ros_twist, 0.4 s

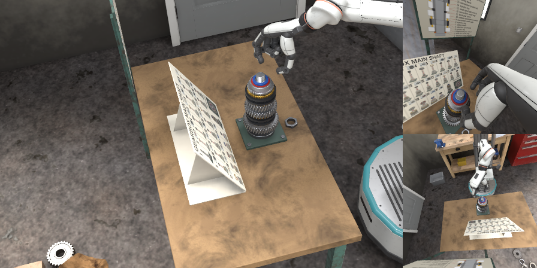R 743 -45 299, 27 19 -94, 57 -82 0, 35, tips 22 28 162, 22 106 165, 9 62 105, -14 57 94, -30 56 84. Camera 1065 1255 1510, -4 -66 -75, -98 15 -9

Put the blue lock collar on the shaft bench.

twist: {linear: {x: 0.075, y: 0.018, z: -0.038}, angular: {x: 0.01, y: -0.01, z: 0.01}}
gripper: {position: 0.031}
thumb: {thumb_x: 0.000, thumb_y: 0.002, thumb_z: -0.004}
index: {index_x: 0.001, index_y: -0.005, index_z: -0.008}
middle: {middle_x: 0.000, middle_y: 0.000, middle_z: 0.000}
ring: {ring_x: 0.000, ring_y: 0.000, ring_z: 0.000}
little: {little_x: 0.000, little_y: 0.000, little_z: 0.000}
